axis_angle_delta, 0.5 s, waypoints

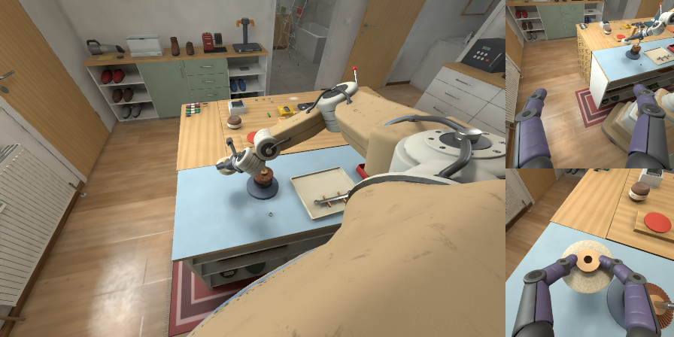R 511 -302 1053, 75 -14 -65, -18 -98 0, 28, tips 0 -25 145, 0 19 146. L 297 491 1345, 55 -66 -51, -73 -67 8, 126, tips 0 75 146, 0 -74 147. Base. Head -42 48. Camera 58 -25 1583, 50 -46 -74, -67 -74 1

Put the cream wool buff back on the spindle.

right position: -8.7 -12.9 2.2; rotation: -0.05 0.00 -1.00 12.7; gripper: 1.3; thumb: 0.0 2.1 -0.8; index: 0.0 -3.1 -1.5
left position: 0.0 -0.1 0.0
base: 0.0 0.0 0.0
